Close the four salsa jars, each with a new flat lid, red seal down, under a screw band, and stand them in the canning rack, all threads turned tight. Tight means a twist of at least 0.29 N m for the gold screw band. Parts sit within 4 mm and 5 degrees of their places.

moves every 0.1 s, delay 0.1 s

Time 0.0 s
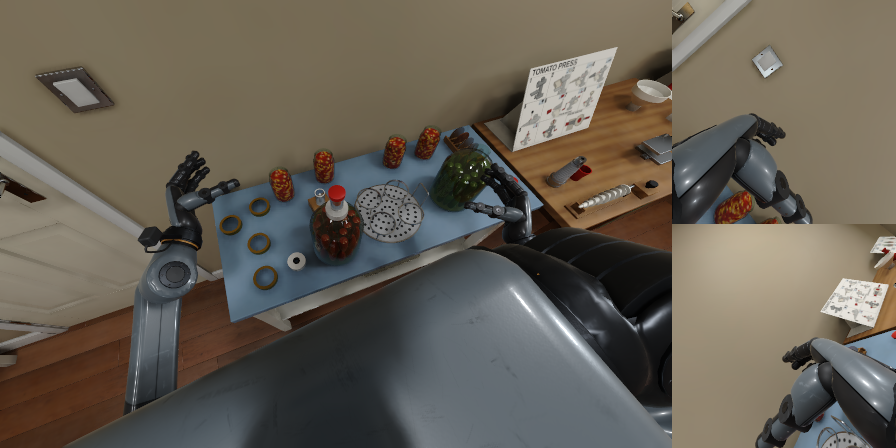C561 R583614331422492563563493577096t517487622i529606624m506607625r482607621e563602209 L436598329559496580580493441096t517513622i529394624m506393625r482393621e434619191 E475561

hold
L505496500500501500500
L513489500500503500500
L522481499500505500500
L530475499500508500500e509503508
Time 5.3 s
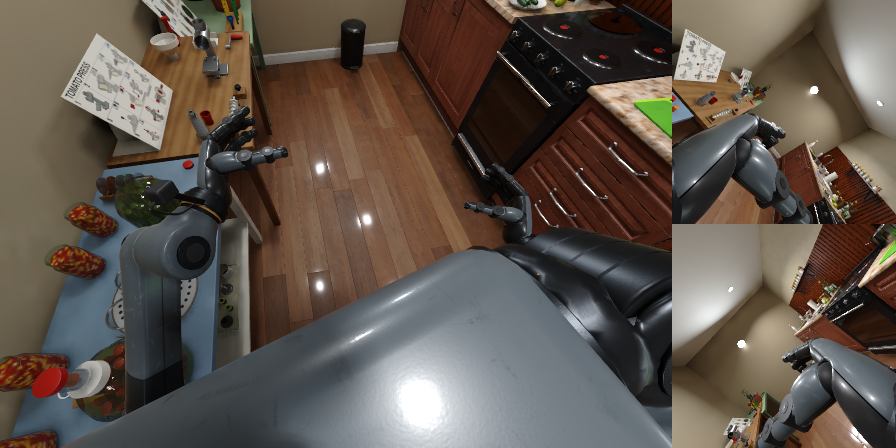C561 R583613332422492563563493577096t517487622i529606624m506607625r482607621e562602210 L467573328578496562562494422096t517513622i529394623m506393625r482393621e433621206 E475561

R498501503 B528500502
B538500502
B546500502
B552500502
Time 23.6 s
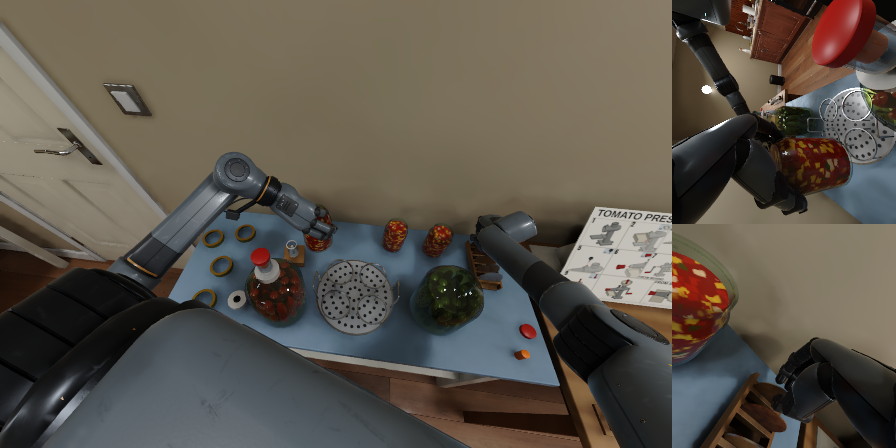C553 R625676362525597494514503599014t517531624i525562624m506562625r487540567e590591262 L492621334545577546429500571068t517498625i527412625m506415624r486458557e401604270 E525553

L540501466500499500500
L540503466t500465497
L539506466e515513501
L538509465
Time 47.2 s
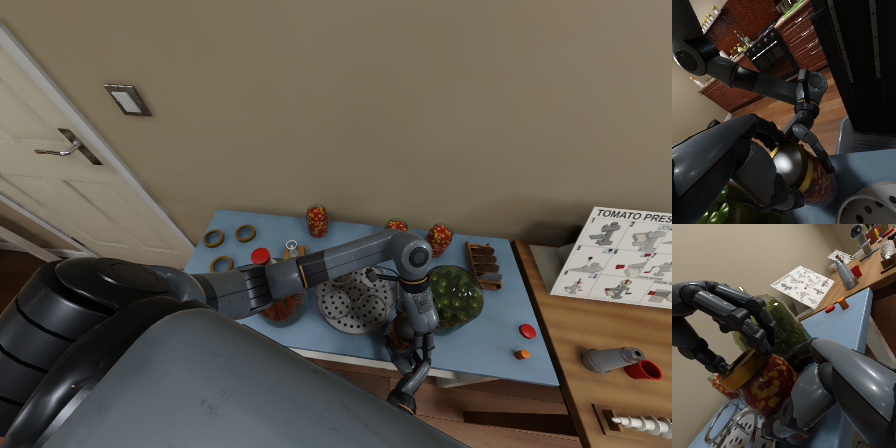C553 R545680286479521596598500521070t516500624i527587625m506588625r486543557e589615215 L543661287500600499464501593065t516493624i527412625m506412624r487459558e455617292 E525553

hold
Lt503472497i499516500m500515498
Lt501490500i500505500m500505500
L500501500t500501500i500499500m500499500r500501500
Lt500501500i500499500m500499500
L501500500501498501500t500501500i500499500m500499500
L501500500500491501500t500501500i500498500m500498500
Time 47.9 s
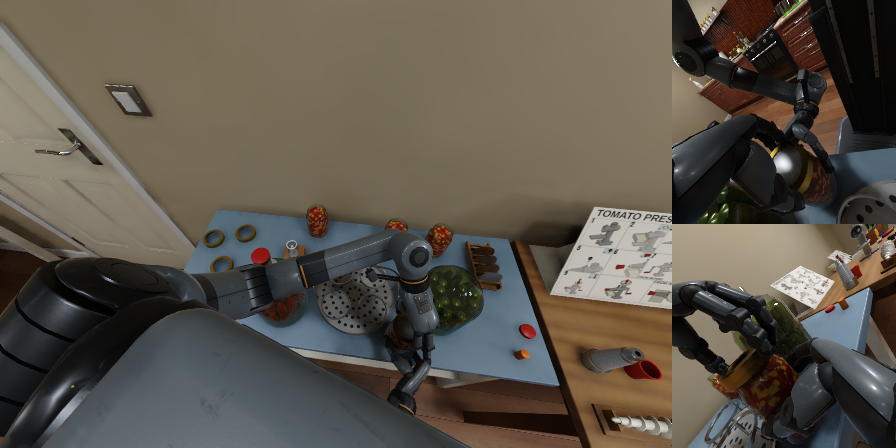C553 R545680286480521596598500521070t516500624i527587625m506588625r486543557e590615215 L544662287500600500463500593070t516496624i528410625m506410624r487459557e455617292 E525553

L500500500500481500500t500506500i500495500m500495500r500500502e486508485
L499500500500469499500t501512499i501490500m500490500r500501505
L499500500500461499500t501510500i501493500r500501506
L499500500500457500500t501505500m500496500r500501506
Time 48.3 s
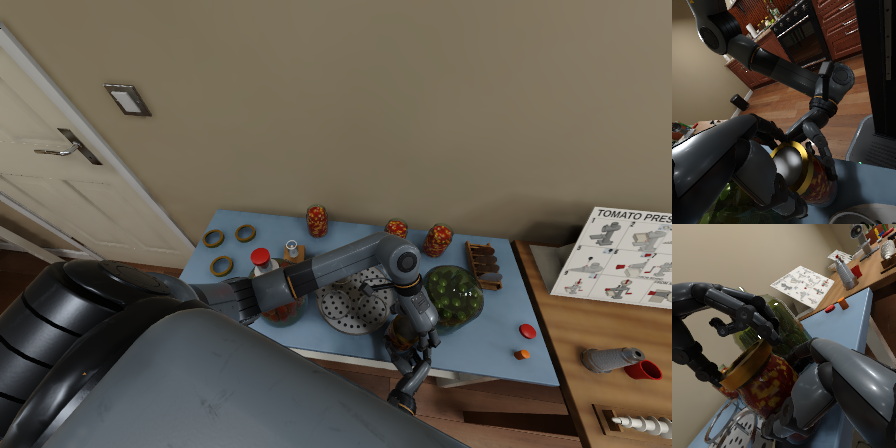C553 R545680285479521596598500521070t516500624i527587625m506588625r486543557e590615215 L543662286500600500433500574087t516505623i528401625m506402625r487460561e449619286 E525553

L500500500500456500500r500500504e477509459
L500500500501456499500t500498500r500499503
L500499499501458499500t500499500
L500499500500465499500r500500501
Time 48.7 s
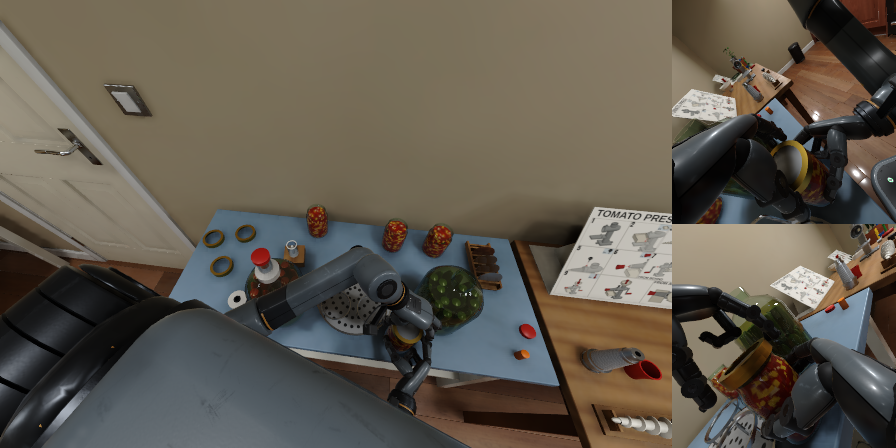C553 R545680285479521596598500521070t516500624i527587625m506588625r486543557e590615215 L543662286500600500401500517090t517506624i528400625m506400625r487460566e439623269 E525553

L500500500500473500500
L501500500501485500500
hold
L500499500500500500500
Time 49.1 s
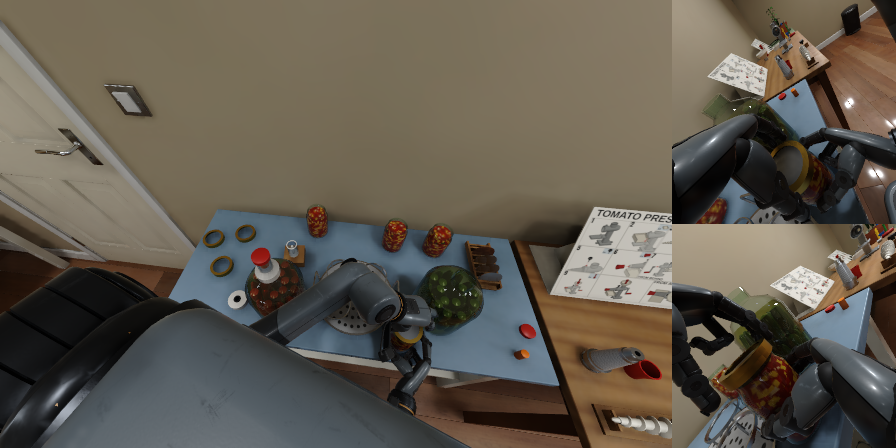C553 R545680286479521596598500521070t516500624i527587625m506588625r486543557e590615215 L543662287500600500401500484090t517507623i528400625m506400625r487460567e437624255 E525553

L500500500
Lt500497500i500503500m500503500
Lt500491500i499509500m500508500
L500500499t500488500i499512500m500512500
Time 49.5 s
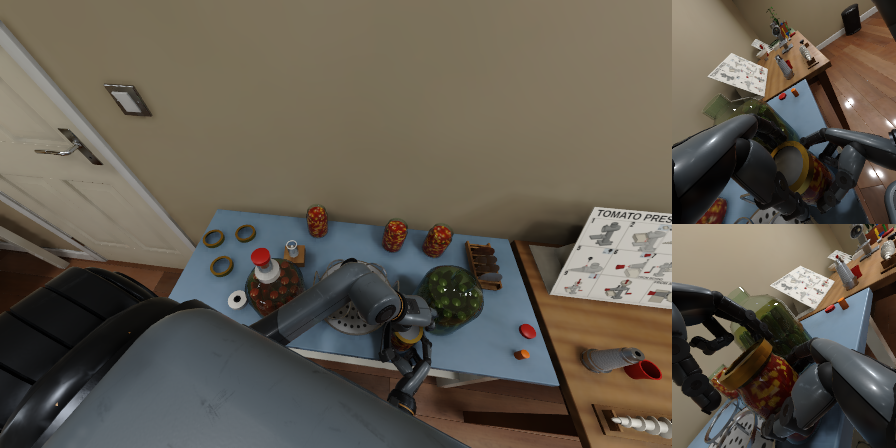C553 R545680285479521596598500521070t516500624i527587625m506588625r486543557e590615215 L543662286500600500401500484086t517505624i528403625m506402625r487460567e438624255 E525553

Lt500489500i499512500m500512500
L500500499500502500500t500488500i499512500m500512500
L500501500500509500500t500494500i500503500m500502500
L499501500500517501500t501479499i499509500m500508499r500500498
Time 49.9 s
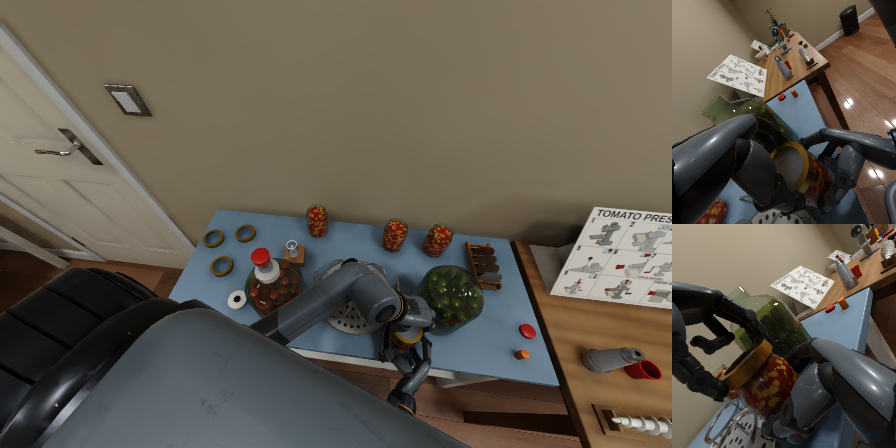C553 R545680285479521596598500521070t516500624i527587625m506588625r486543557e589615215 L543662286500600500401500487067t517496624i527412625m506412625r487460567e437624255 E525553

L499501500500528501500t502465495i499516499m500514497r500500497
L500501500500538500500t503461494i499519499m500518497r500500497
L500501500500541500500t504461493i498522498m500520496r500500497
L501501500500543501500r500500497
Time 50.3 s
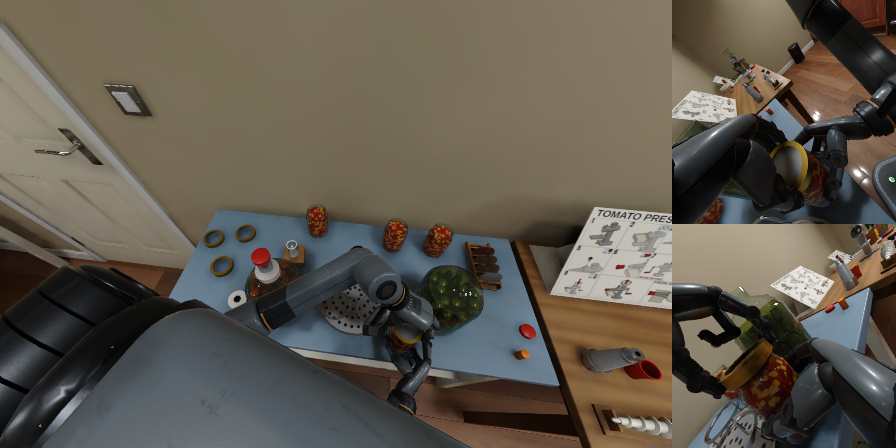C553 R545680285480521596598500521070t516500624i527587625m506588625r486543557e590615215 L543662286500600501406500533065t516494624i527412625m506412624r487460564e439623269 E525553

L501501500500543501500r500500497
L500501500499544501500r500500497
L500501500500538501500
L501501500500530500500r500499497
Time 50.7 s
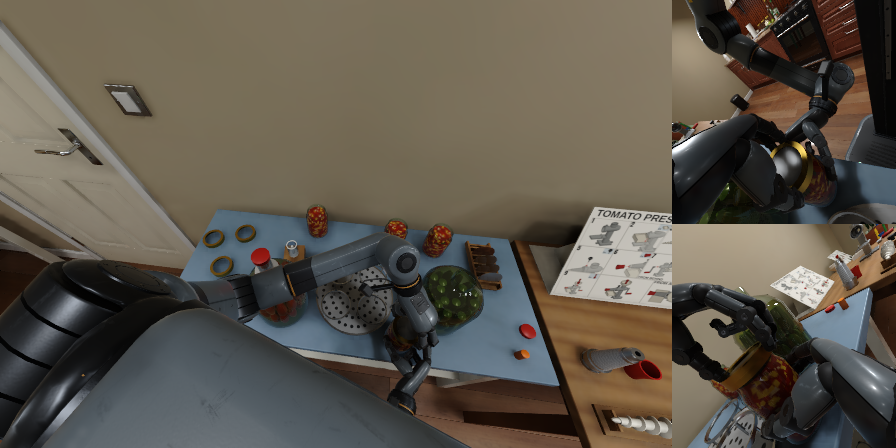C553 R545680285480521596598500521070t516500624i527587625m506588625r486543557e590615215 L543662286500600500446500584065t516494624i527412624m506412624r487460560e449619288 E525553

L500501499500516500500
hold
Lr500499499
hold
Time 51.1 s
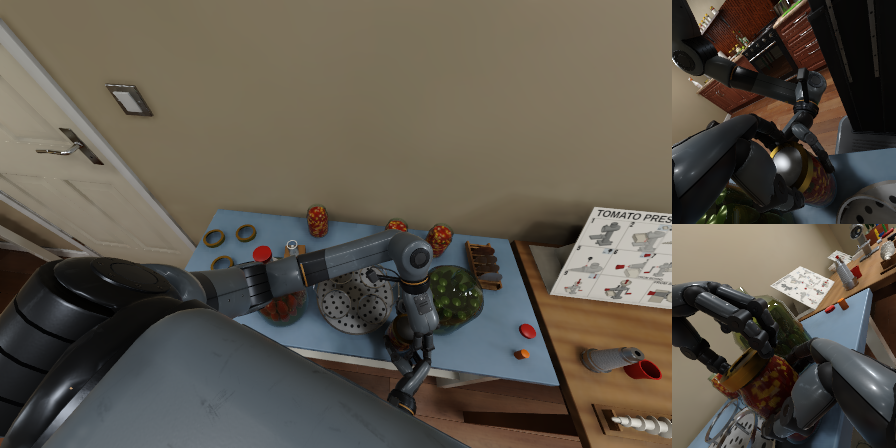C553 R545680286480521596598500521070t516500624i527587625m506588625r486543557e590615215 L544662287500600500464500593065t516494624i527412624m506413624r487458557e455616294 E525553

L501501501500500500500
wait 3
L501500501500500500500
Rt505540496
hold
Lt505461493m500519497r500499500
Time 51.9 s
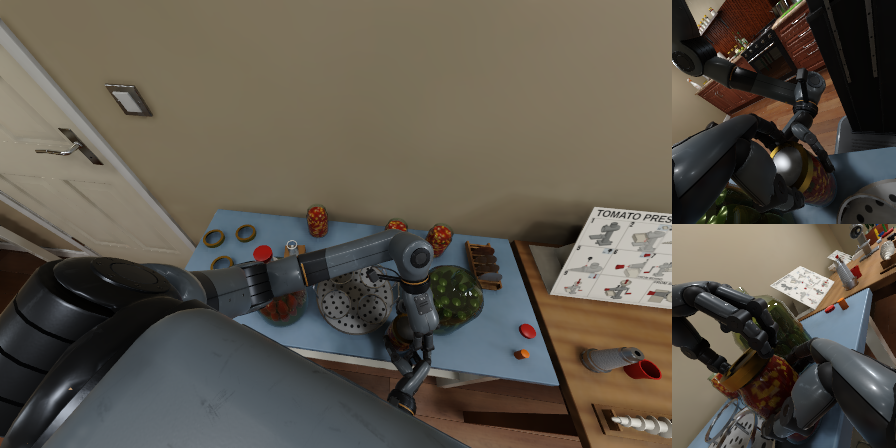C553 R545680286480521596598500521070t516500624i527587625m506588625r486543557e590615215 L544662287500600500465500594065t516494624i527412625m506413624r486457557e456616294 E525553

Lt505463494i498520499m500518497
L501501501t502482499i499509500m500509499
Lt499500500i500499500m500500501r500501500
L502501502t500501500m500499500
L503500502500498501500t500501500i500498500m500498500
L503500503500493500500t500501500i500498500m500498500
L502500503500485500500t500502500i500497500m500497500
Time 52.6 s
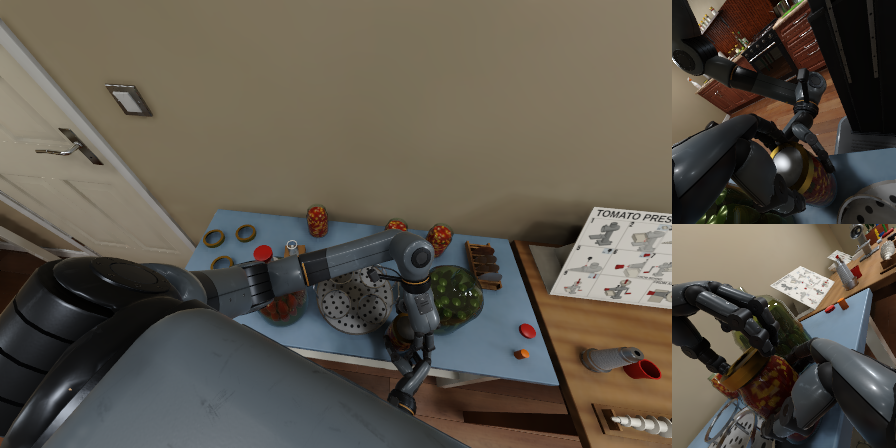C553 R545680286480521596598500521070t516500624i527587625m506588625r486543557e590615215 L544662287500600500463500593071t516497623i528410624m506410625r487458557e456616294 E525553

L500501502500475500500t500508500i501492500m500492500r500501504
L499501502500465499500t501511500m500490500r500502506
L498499501501460499500t501507500i501494500m500493500r500502506e471512469
L499499499501459500500t501502500r500500505
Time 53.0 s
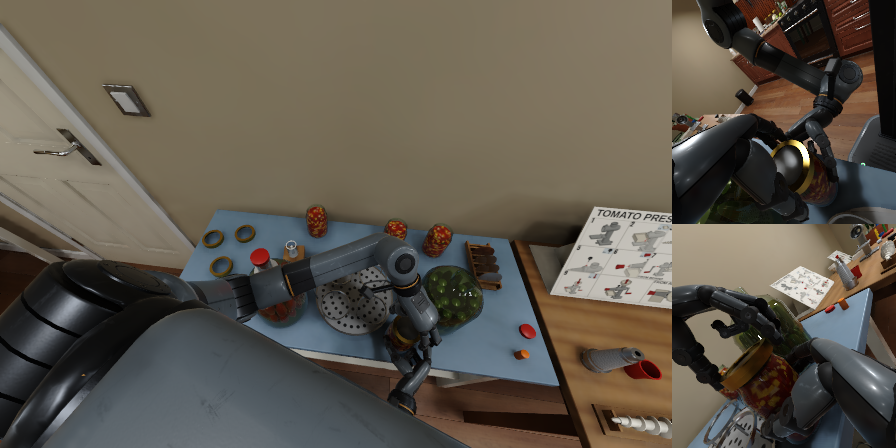C553 R545680285480521596598500521070t517500624i527587625m506588625r486543557e590615214 L544662287500600500429500570089t516507623i528402625m506401625r487460561e448619287 E525553

L500499499500460499500r500500504
L500499500500460499500t500499500
L500500500500464499500
L500499500501471499500
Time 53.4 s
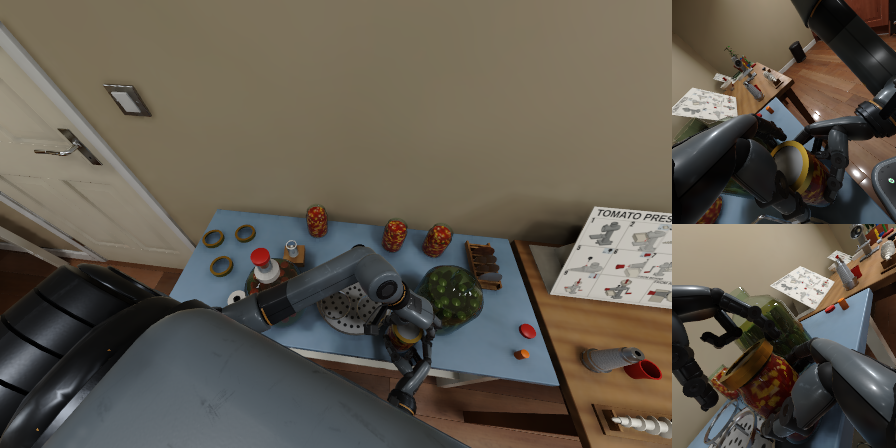C553 R545680285480521596598500521070t517500624i527587625m506588625r486543557e589615215 L543662287500600499401500517090t517507624i528400625m506400625r487460566e438623272 E525553

L500499500501482500500
L500499500500493500500
hold
L500500500
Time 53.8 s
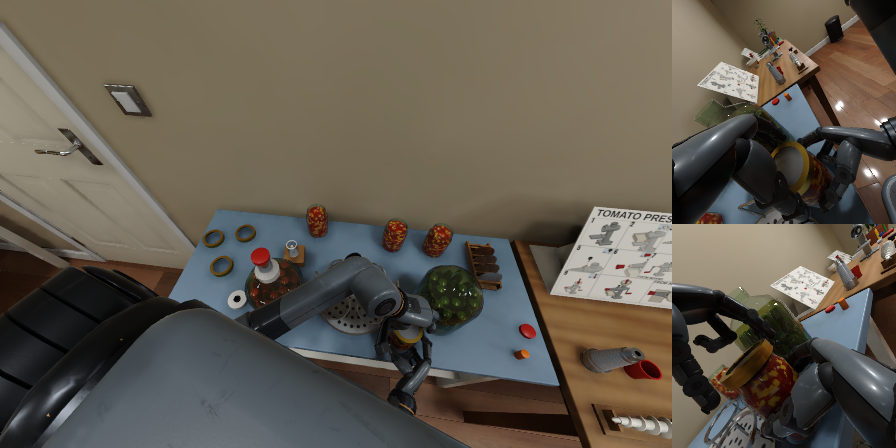C553 R545680286480521596598500521070t517500624i527587625m506588625r486543557e589615215 L543662287500600499400500494090t517507623i528400625m506400625r487460566e436624263 E525553

hold
L500501500
Re497497500 L500501500e500495498
R500501500e494494501 Le500490497
Re491491501 Le499487498
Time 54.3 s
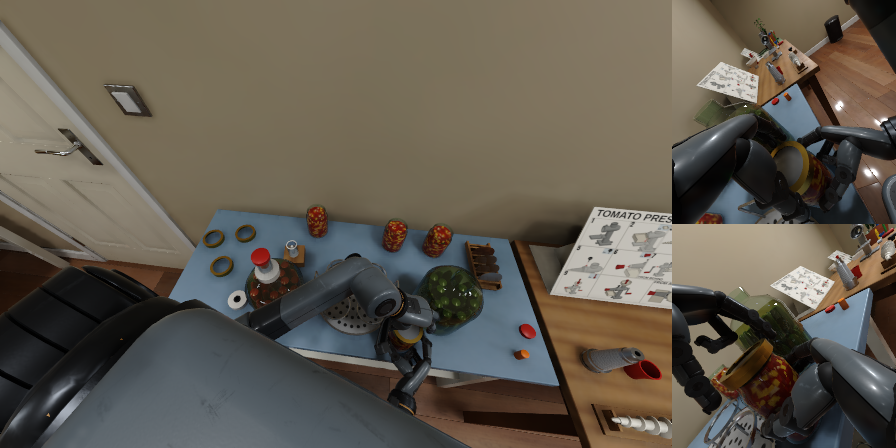C553 R545680285480521596598500521070t517500624i527587625m506588625r486543557e589615215 L544663287500600500400500495090t517507623i528400625m506400625r487460566e437624262 E525553

Re489490501 Le499484498
Re488488501 Le499482498
Re487488501 Le500482499
Re487488501 Le500482499
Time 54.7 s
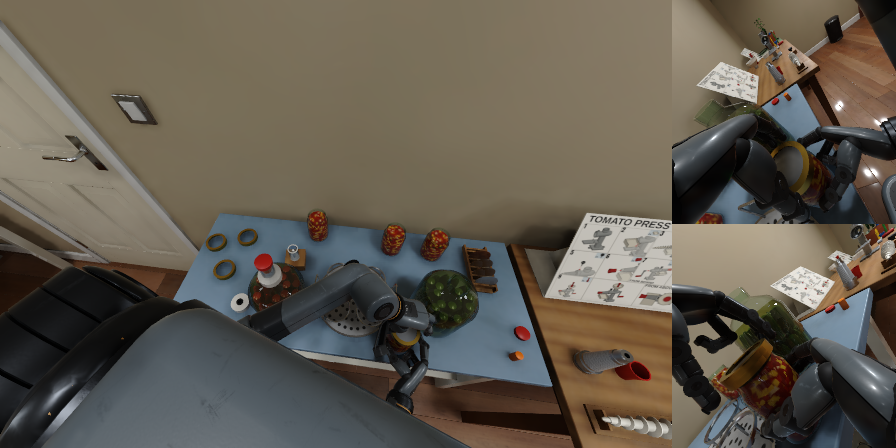C553 R545688286480520596598500521070t517500624i527587625m506588625r486543557e583617215 L544671287500600500400500495090t517507623i528400625m506400625r487460566e437623261 E525553

Re487489502 Le500484499
R500500500e489491501 Le500486500
Re492493500 L500499500e500490500
Le500494500
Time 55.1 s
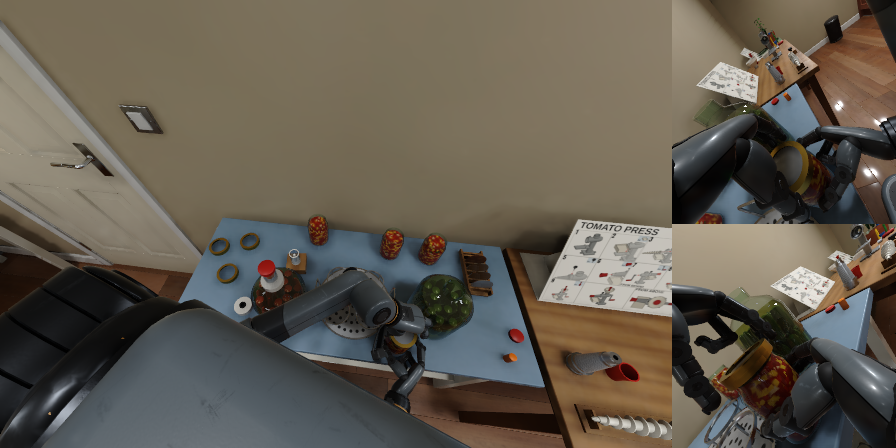C553 R545695286479520596598500521070t517500624i527587625m506588625r486543557e579620216 L544677287500600500400500495090t517507623i528400625m506400625r487460566e437624261 E525553

hold
hold
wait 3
Rt503539496
hold
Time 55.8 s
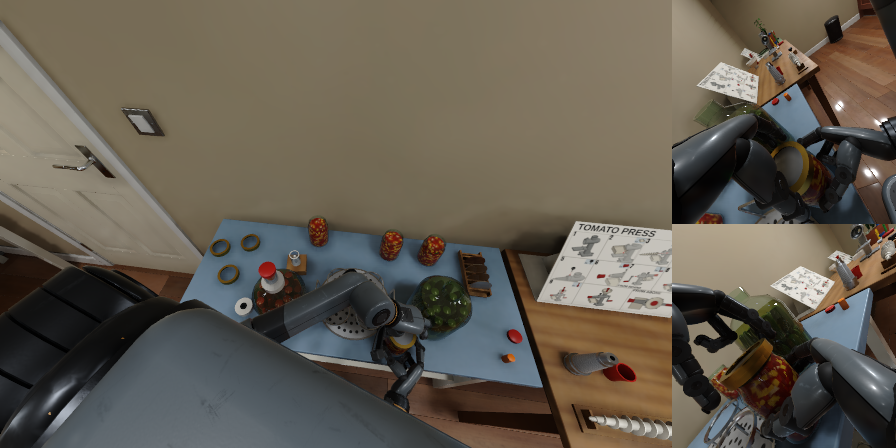C553 R545696286480521596598500521070t517500624i527587625m506588625r486543557e577621216 L544678287500600500400500495090t517507623i528400625m506400625r487460566e437624261 E525553

Lt500498500i500502500m500501500
L500500500t500492500i499507500m500506500
Lt500488500i499512500m500512500
Lt500488500i499512500m500512500
L499500500t500488500i499512500m500512500
L500500500500505500500t500498500i500501500m500505500
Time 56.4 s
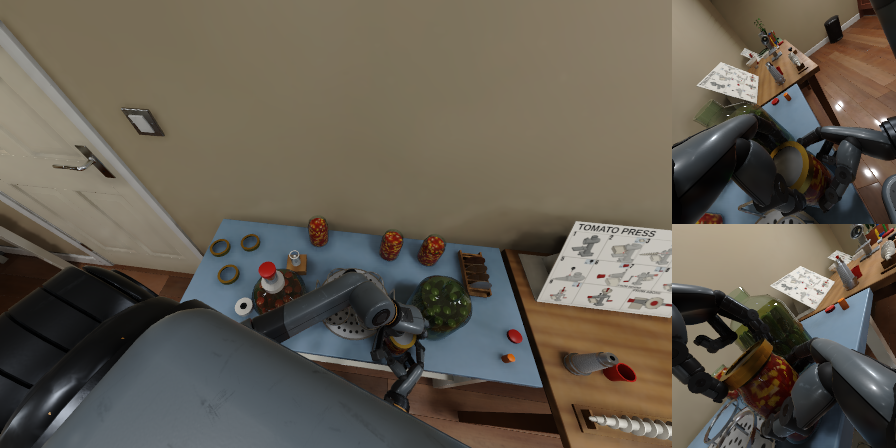C553 R545696286480521596598500521070t517500624i527587625m506588625r486543557e577621216 L544678287500600500400500495069t517496624i527411625m506411625r487460566e437624261 E525553

L500501500500514500500t501483500i499508500m500506499r500499499
L499501500500523500500t502468497i499514500m500512498r500500497
L499501500500532501500t502459494i499519499m500517497
R500500500 L500502500500536501500t502461494r500500497
